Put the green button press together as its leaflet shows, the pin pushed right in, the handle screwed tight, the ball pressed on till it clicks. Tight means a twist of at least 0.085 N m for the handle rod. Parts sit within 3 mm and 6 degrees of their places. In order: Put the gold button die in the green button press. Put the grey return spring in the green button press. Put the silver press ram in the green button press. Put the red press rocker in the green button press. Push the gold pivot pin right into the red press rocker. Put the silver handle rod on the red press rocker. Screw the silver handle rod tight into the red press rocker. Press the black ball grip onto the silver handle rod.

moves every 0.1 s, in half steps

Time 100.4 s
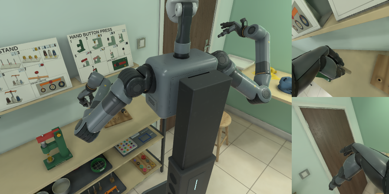C533 R619578558423541549540471587096t517487622i529606623m506607625r482607621e644634457 L405675495510599504599491493007t517466623i524442624m506444624r487458557e435645404

L441470412500482496500
L442472415500482496500
L440470414499482497500
L440470414499482497500
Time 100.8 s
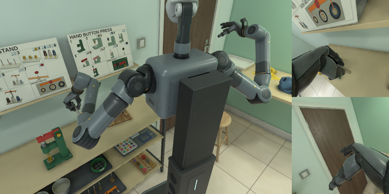C533 R619578558423541549540471587096t517487622i529606624m506607625r482607621e645634457 L392669476512599506599488507007t517466623i524442624m506444624r487458557e438641391

L440470414500482496500
L440470414500482496500e513484462
L438472413499482497500e509482465
L438474415499482497500
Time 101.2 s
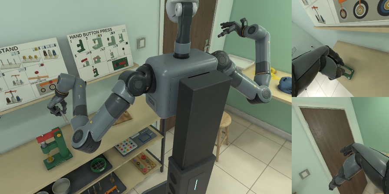C533 R619578558423541549540471587096t517487622i529606623m506607625r482607621e644634457 L379663457514599509597484520007t517466623i524442624m506444624r487458557e440638383

L435476416499482497500
L433478419501484498500
R500500500 L430480418502482496500
L432484421500482496500e490482493
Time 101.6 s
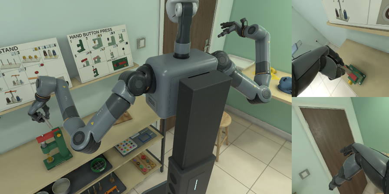C533 R619578558423541549540471587096t517487622i529606623m506607625r482607621e644634457 L364658439516598512593481532007t517466623i524442624m506444624r487458557e441636380

L444498435499486497500e492484494
L458514452500490500500e497492497
L478514475500494500500
L494504493
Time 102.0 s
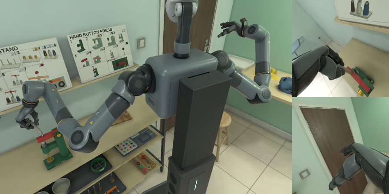C533 R619577558423541549540471587096t517487622i529606623m506607625r482607621e644634456 L357660430517598513590479538007t517466623i524442624m506444624r487458557e440634379

hold
hold
hold
hold
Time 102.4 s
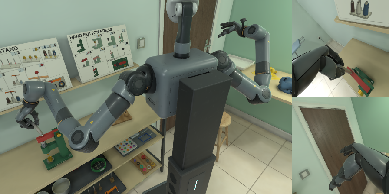C533 R619578558423541549540471587096t517487622i529606623m506607625r482607621e644634456 L357660430516598513590480538007t517466623i524442624m506444624r487458557e440634379

L500504500497500501500
L499508502
L499510502
L501508503
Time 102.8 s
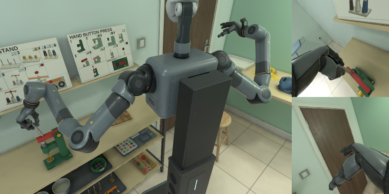C533 R619578558423541549540471587096t517487622i529606623m506607625r482607621e644634456 L357662430516598511590481538007t517466623i524442624m506444624r487458557e440634380

L506504505499500502500
L511502509497500503500
L515500511491500509500
L517500512485500518500t501485495i499507498r500499499
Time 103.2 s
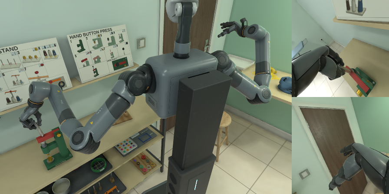C533 R619577558423541549540471587096t517487622i529606623m506607625r482607621e644634456 L359662432511599507591487539007t517466623i524442624m506444624r487458557e441635379

L515502511485500519500
L511502509485500518500
L506502505491500509500
L500504500
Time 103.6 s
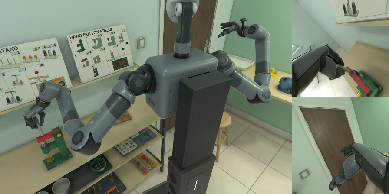C533 R619578558423541549540471587096t517487622i529606623m506607625r482607621e644634456 L360663433500600498592501540007t517466623i524442625m506443624r486457556e442635377

hold
hold
hold
hold
L500502500500500500500t501485495i499509497m500509496
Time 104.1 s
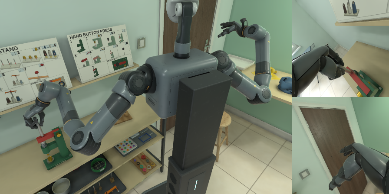C533 R619578558423541549540471587096t517487622i529606623m506607625r482607621e644634457 L360663433501600498592500540007t517466623i524442625m506443624r486457556e442635377

L501502498501508503500t501483494m500509495
L501502498501546503500e524486461
L503502499500588500500i499509497
L503502499501608498500t502483494
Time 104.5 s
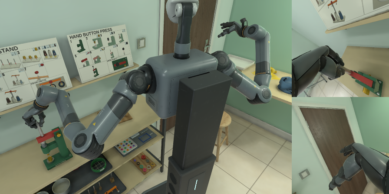C533 R619578558423541549540471587096t517487622i529606623m506607625r482607621e645635457 L360663433500600498600500497007t516465623i524442625m506443624r486457556e446632370

L501502498502612501500e527456451
L501502498502610501500
L501502498500606500500
L498502499500604500500
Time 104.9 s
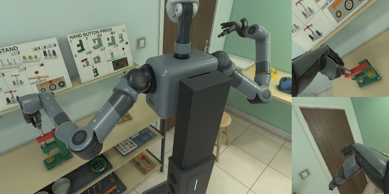C533 R619578558423541549540471587096t517487622i529606623m506607625r482607621e645635457 L360663433500600498566498425007t516465623i524442625m506443624r486457556e448622363

L498502499500602500500
L498500499500604500500
L498500499500610500500
L498502499500612500500
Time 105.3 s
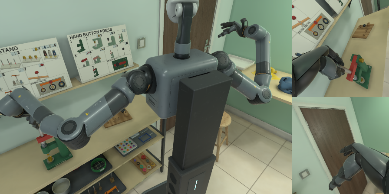C533 R619578558423541549540471587096t517487622i529606623m506607625r482607621e645635457 L360663432499600498492498400007t516466623i524442625m506443624r486457556e437617370

L497502501501612498500
L497502501498612499500
L498502499498610499500t502484495m500508497
L497500501498580499500t501493498i500504499m500504499
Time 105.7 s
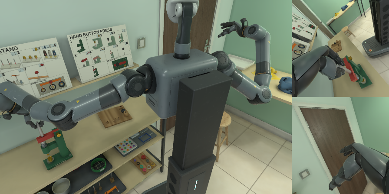C533 R619578558423541549540471587096t517487622i529606623m506607625r482607621e645635457 L360663433499600499423499436007t517466623i524442625m506443624r486457556e422613389

L499500502498538499500t500501500i500499500m500499500e481482533
hold
L501502498t500501500i500498500m500498500
Lt500501500i500498500m500497500
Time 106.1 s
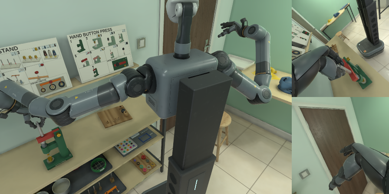C533 R619577558423541549540471587096t517487622i529606623m506607625r482607621e645634457 L360663432499600499417499444011t517468623i525440625m506442624r486457556e420610393

L500502500500500500500t500503500i500496500m500496500
Lt500506500i501493500m500493500r500502504
Lt500504500i500495500r500503506
L500498500500498500500t500501500r500502507
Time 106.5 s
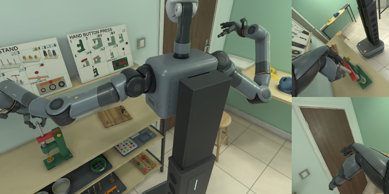C533 R619578558423541549540471587096t517487622i529606623m506607625r482607621e645634457 L360664433500600499417499444022t517473623i525434625m506435624r487460561e420610393

L500498500500466500500r500501506
L502500501500422500500r500500505
L503500497502396501500
L502498496502390501500
